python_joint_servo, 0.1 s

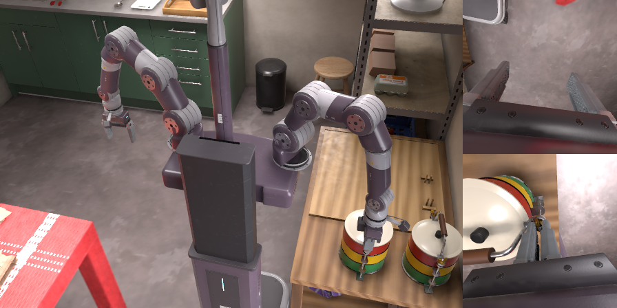R joints 116 23 46 99 -1 12 151, -81 -471 196, 0 0 -100, -100 -6 0, 10. L joints 72 27 23 106 0 24 -72, 172 528 267, 0 0 -100, 0 100 0, 94. Torso joints 883. Base. Camera -1029 -344 1396, 71 24 -67, 28 -96 -5
right.servo_j([2.031, 0.397, 0.807, 1.721, -0.010, 0.210, 2.629])
right.gripper.move(0.010)
left.servo_j([1.250, 0.474, 0.394, 1.855, -0.001, 0.420, -1.249])
left.gripper.move(0.094)
torso.move(0.883)
base.move(0.000, 0.000, 0.000)

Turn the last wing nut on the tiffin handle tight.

right.servo_j([2.030, 0.381, 0.798, 1.730, -0.009, 0.226, 2.690])
